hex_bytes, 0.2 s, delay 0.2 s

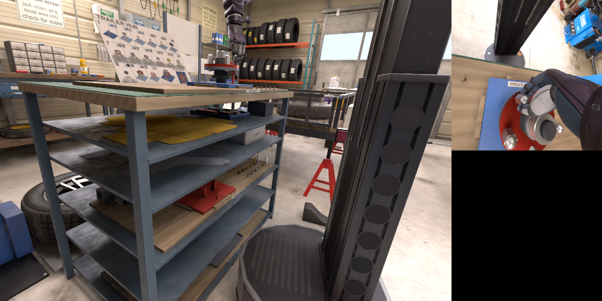R 36 -94 927, -15 93 35, 36 38 -85, 16, tips 11 24 104, 20 54 105, 5 52 105, -8 33 52, -18 33 47. Base. Camera 891, 2 30 95, 100 -5 0

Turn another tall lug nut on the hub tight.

80B8008007FD62536BA8A80A7EC7FB8017F07FF8007FE8058017FF8187FD7FA818800800800
